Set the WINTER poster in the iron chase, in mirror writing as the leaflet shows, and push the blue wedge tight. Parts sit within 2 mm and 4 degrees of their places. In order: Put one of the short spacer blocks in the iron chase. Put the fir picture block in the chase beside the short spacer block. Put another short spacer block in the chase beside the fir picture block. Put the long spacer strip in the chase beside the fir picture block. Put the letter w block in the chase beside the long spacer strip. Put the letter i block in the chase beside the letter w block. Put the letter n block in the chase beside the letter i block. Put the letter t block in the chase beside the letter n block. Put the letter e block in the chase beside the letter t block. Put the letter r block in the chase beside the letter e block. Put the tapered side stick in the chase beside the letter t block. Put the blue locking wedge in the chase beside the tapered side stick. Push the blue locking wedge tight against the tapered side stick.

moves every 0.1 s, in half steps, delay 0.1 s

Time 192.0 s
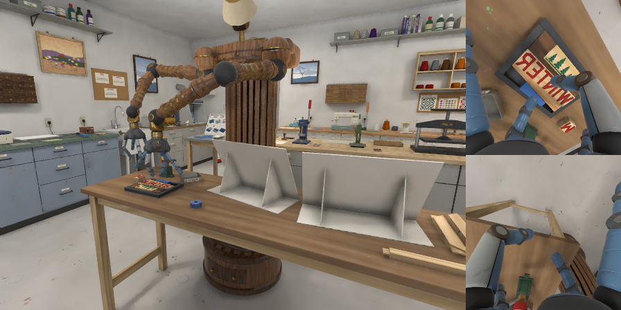C512 R343581651500600500586500551058t500461679i647500657m500539679r354500657e360437723 L406585555497600493457493410045t500533679i646500657m500468679r354500657e495466533

L418448475504500499500
L439460480504500499500
L459474490
L479486493
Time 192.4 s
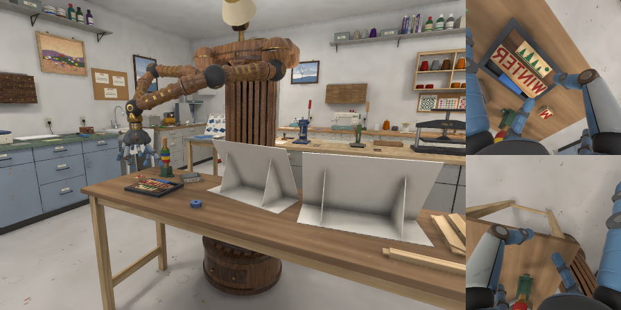C512 R342582651500600500586500551058t500461679i647500657m500539679r354500657e360437723 L384573548501600500457501410060t500540679i646500657m500460679r354500657e483468545

hold
hold
hold
hold
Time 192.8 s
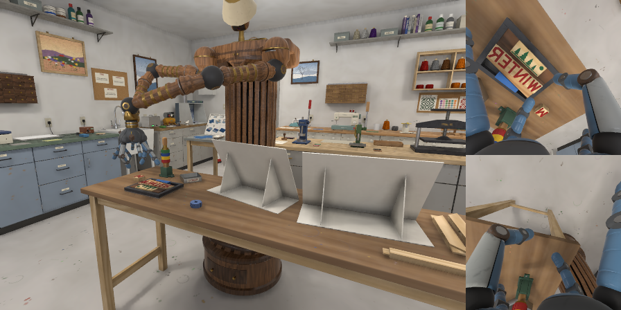C512 R342582651500600500586500551058t500461679i647500657m500539679r354500657e360437723 L381571547501600500457500410060t500540679i646500657m500460679r354500657e481468548

hold
hold
hold
hold
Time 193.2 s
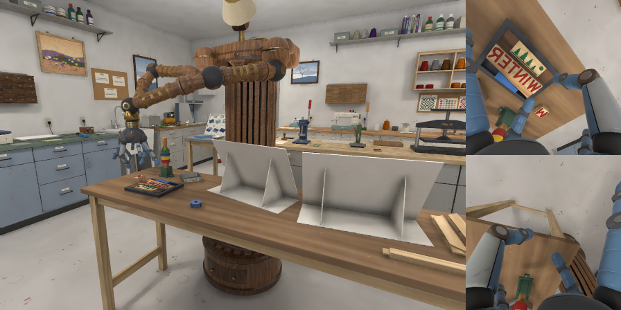C512 R342582651500600500586500551058t500461679i647500657m500539679r354500657e360437723 L381571547500600500457500410060t500540679i646500657m500460679r354500657e481468547

hold
hold
hold
hold
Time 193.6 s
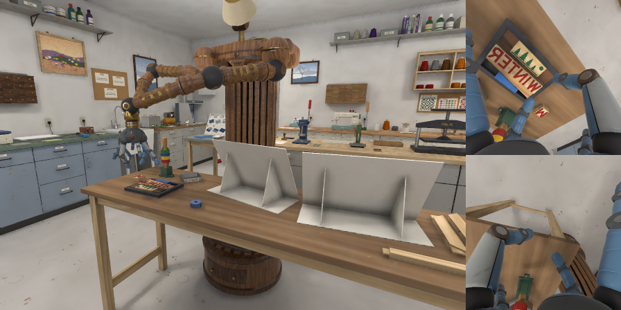C512 R342582651500600500586500551058t500461679i647500657m500539679r354500657e360437723 L381571547500600500457500410060t500540679i646500657m500460679r354500657e481468547

done
